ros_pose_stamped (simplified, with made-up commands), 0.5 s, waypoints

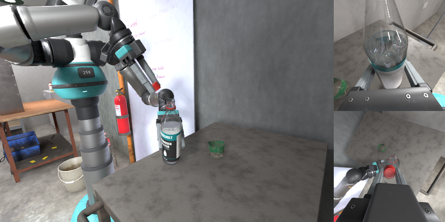R 450 69 1056, 27 42 -87, 41 -87 -29, 33. L 480 102 853, 60 -51 -61, -63 -77 2, 65. Camera 842 -251 1100, -71 66 -24, 70 72 -7
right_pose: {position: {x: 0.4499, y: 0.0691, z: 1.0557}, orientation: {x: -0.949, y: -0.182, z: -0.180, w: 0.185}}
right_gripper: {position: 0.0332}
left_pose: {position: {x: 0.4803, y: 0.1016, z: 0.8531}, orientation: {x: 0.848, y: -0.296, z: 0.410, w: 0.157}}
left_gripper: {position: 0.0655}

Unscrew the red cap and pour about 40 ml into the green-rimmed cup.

right_pose: {position: {x: 0.4216, y: 0.0743, z: 1.0257}, orientation: {x: -0.892, y: -0.174, z: -0.290, w: 0.301}}
right_gripper: {position: 0.0001}
left_pose: {position: {x: 0.4575, y: 0.2073, z: 0.8631}, orientation: {x: 0.915, y: -0.299, z: 0.252, w: 0.097}}
left_gripper: {position: 0.0611}
